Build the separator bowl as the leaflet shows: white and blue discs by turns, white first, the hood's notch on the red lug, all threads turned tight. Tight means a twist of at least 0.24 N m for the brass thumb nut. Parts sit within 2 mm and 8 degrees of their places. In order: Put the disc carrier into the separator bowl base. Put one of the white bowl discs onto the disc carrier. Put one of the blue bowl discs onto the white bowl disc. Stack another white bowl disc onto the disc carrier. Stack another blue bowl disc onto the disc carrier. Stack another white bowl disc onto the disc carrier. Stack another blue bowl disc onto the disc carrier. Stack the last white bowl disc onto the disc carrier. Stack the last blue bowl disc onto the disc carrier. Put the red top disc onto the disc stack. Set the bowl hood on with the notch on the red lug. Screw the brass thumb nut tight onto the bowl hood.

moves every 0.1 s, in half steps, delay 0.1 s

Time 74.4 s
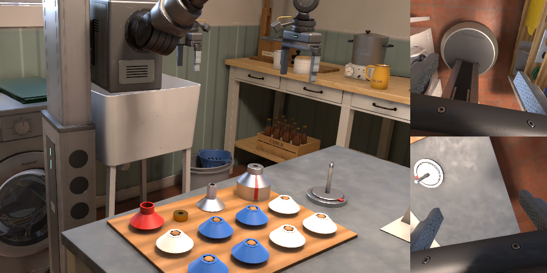C518 R569558585500600500447500585110e526472542 L487570670500600500553500415110e473484728

R486514474500494500460
R471530445500488500460
R454544416500484500500e466536422
R442552398498484500460e450536413
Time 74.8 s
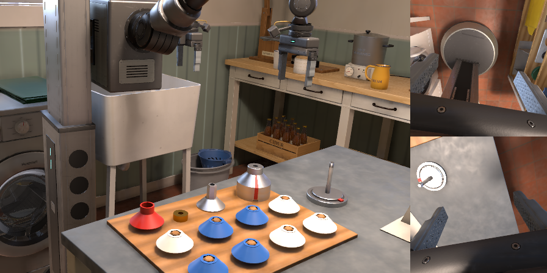C518 R564563576500600500441500581082e522477532 L487570671500600500553500415110e473484728

R435558394498484500460e437538412
R432560397500484500473e427532420
R430560397500484500500e420532426
R426560398498486500500e415528433
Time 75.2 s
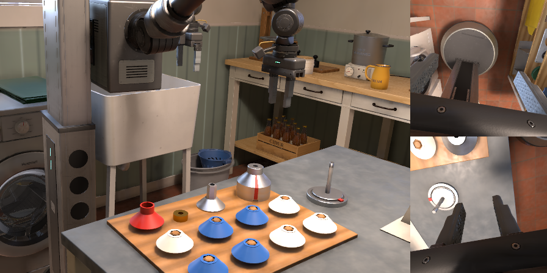C518 R550576554500600501432500573041e507484514 L487570670500600500553500415110e473484728

R423560403498486500500e416522447
R417558406498484500500
R410558412498484500500
R406558419498484500500
